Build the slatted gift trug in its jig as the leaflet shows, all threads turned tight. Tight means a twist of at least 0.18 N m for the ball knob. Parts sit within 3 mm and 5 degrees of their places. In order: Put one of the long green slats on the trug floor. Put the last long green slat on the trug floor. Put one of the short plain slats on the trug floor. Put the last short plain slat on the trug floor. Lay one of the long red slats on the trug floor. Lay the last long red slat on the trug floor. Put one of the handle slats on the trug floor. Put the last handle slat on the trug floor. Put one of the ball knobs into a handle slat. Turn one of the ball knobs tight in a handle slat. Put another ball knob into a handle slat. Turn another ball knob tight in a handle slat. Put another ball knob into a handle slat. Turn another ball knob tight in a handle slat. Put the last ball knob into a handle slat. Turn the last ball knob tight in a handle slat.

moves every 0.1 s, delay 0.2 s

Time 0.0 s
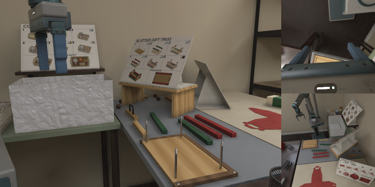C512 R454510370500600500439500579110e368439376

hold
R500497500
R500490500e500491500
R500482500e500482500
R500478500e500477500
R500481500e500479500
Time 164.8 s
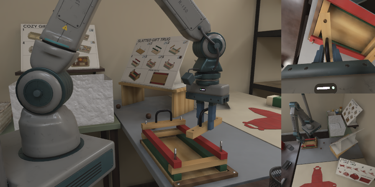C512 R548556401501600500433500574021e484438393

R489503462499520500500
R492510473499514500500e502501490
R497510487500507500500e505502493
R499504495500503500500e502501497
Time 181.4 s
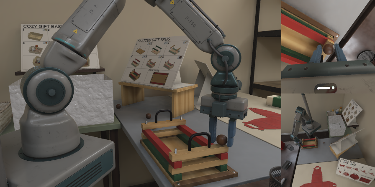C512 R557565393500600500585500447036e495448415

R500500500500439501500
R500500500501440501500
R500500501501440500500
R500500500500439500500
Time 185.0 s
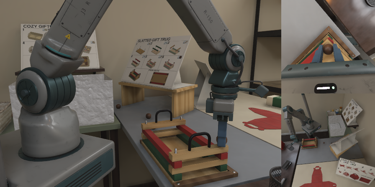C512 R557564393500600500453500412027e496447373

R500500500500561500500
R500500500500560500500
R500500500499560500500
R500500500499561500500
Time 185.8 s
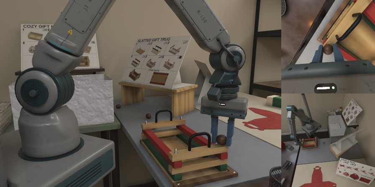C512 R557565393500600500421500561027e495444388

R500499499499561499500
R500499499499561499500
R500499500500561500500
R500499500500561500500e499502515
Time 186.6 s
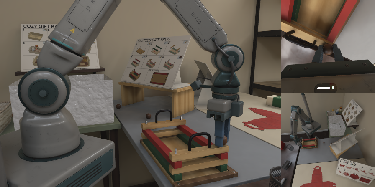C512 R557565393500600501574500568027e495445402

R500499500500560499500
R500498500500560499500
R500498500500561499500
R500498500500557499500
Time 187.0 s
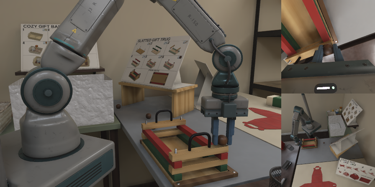C512 R557565393500600500599500488027e495447411

R500499499500537500500e500503511
hold
hold
hold
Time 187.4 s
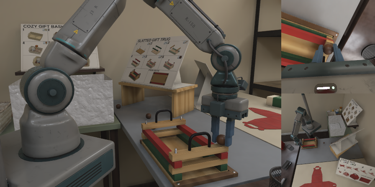C512 R557565394500600501565501424027e495449418

R500499500499500500510
R500500501499496500509
R499500501500476500500
R499501500500454500500
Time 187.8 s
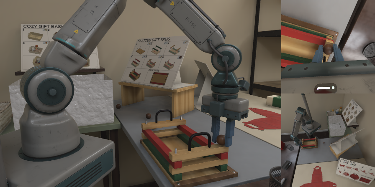C512 R557565393500600500563500422037e495449418

R500500499500442500500
R500500500500439501500
R500500500500439501500
R500500500500439500500
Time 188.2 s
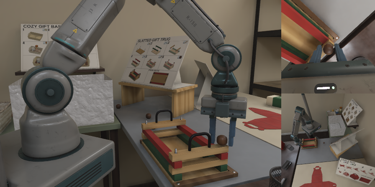C512 R557565393500600500594500466036e495448413

R500500500501439500500
R500500500500440501500
R500500500500440501500
R500500501500439501500
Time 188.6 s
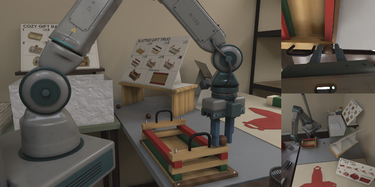C512 R557565394500600500586500551036e495445404

R500500500500439500500
R500500500500440500500
R500500500500440501500
R500499500500439501500
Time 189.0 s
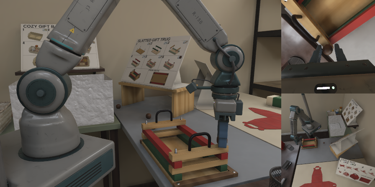C512 R557565394500600500517500599036e495445397

R500500500500439501500
R499500500501440500500
R500500500501440500500
R500500500500439500500e501502479
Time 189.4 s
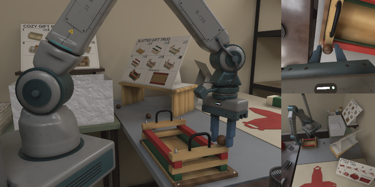C512 R557565394500600500436500577036e495444390

R500500500500439500500
R500500500500440500500
R500500500500440500500
R500500501500439500500
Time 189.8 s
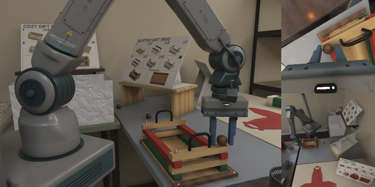C512 R557565393500600500400500500036e495445382

R500500500500439500500
R500500500500440500500
R499500500500440501500
R500500500500443501500
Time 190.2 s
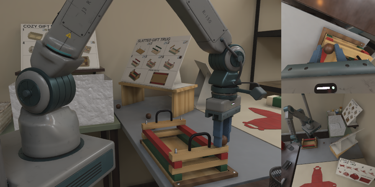C512 R557565393500600500435500424036e496446374

R500500500501463500500
hold
R500500500500498500500
hold
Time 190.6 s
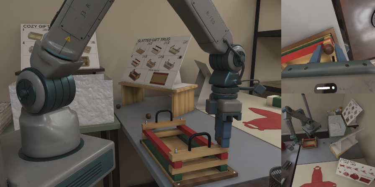C512 R557565393500600500504500400036e496449367

hold
R500500500500500500464
hold
hold
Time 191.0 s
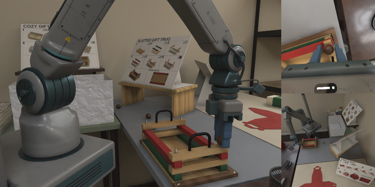C512 R557565393500600500506500400036e497449367

hold
R499500500500504500500
R499500500500525500500
R499500500500547500500
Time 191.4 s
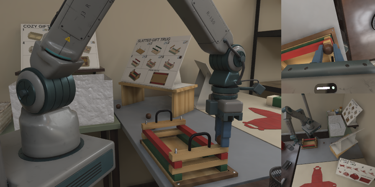C512 R557565393500600500506500400027e497449367

R500500500500558500500
R500500500500560500500
R500500500500561500500
R499500500499561500500
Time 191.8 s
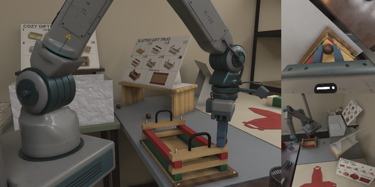C512 R557565393500600500444500417027e496447372

R499500500499561500500
R499500500499561500500
R499500500500560500500e499498515
R500500500500560500500
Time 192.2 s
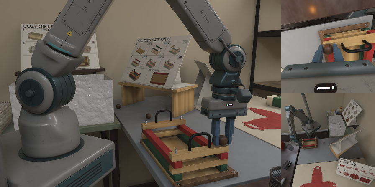C512 R557565393500600500400500490027e495445381

R500500500500561500500
R500500500499561500500
R499500500499560500500
R499500500499560500500
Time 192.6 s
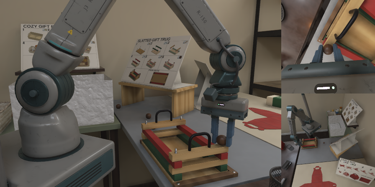C512 R557565393500600501428500570027e495445387

R500500500500561499500
R500499500500561499500
R500499500499561500500
R500499500500560500500
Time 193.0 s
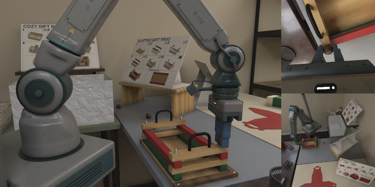C512 R557565393500600500507499600027e495445395

R500499500500560500500e499502515
R500499500499561500500
R500499500499561499500
R500499500499561499500
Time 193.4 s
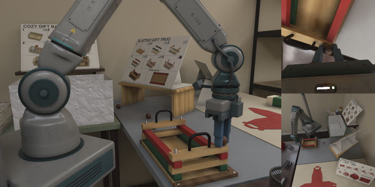C512 R557565394500600501580500560027e495445402

R500499500500560499500
R500499500500560499500
R500499500500561499500
R500499500500557499500
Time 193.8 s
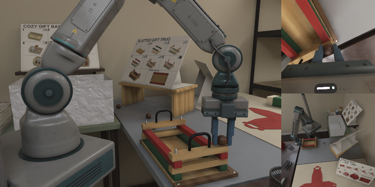C512 R557565394500600500597500477027e495447411

R500499500500536499500
R500499500499514499500
hold
hold
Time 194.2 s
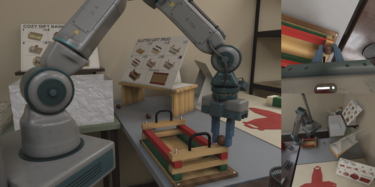C512 R557565394500600501564501423027e495450418

R500499500500500500510
R500500500500496500509
R500500500500476500500
R500501500499454500500e500493481
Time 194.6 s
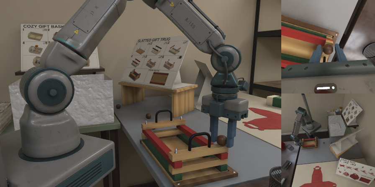C512 R557565394500600500563500423037e495450419

R500500499500442501500
R499500500500439501500
R500500500500439500500
R500500501500439500500
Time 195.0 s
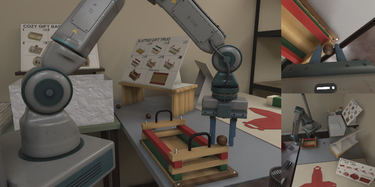C512 R557565393500600500597500477036e495448412

R500499500500440501500
R500499500500440501500
R500500500500440501500
R499501500500439501500
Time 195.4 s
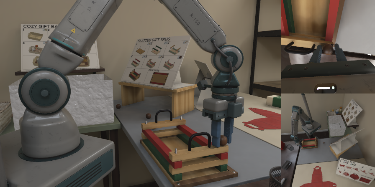C512 R557565394500600500581500559036e495446404

R500500500500439500500
R500500500501439500500
R500499500501440501500
R500500500500440501500
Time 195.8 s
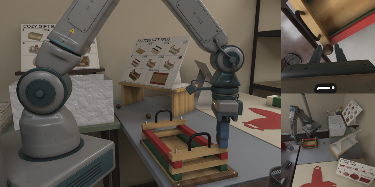C512 R557565394500600500506500600036e495445397

R500500500500439500500
R499500500500439500500
R500500499500440500500
R500500500500440500500
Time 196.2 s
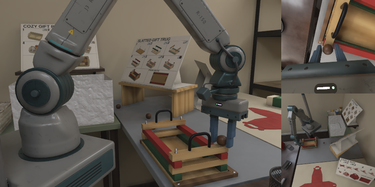C512 R557565394500600500428500569036e495445390

R500500500500439500500
R499500500500439500500
R500500500500440501500
R500500500500440501500e502505477
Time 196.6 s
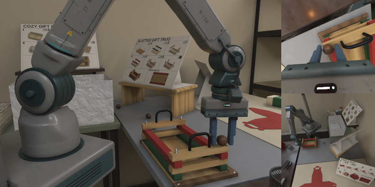C512 R557565393500600500401500489036e495445382

R500500500501439500500
R499500500501439500500
R500500501500440500500
R501500501500444500500
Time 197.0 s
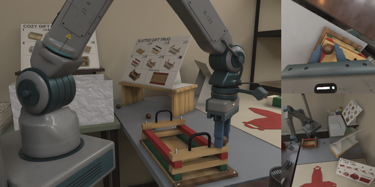C512 R557565393500600500444500417036e496447373

R500500500500464500500
R499500499501485500500
hold
hold
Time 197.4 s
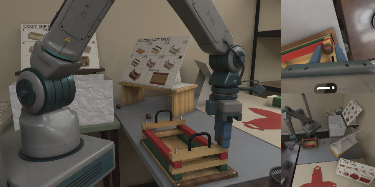C512 R557565393500600500505500400036e497449366

R500500500500501500464
hold
hold
hold
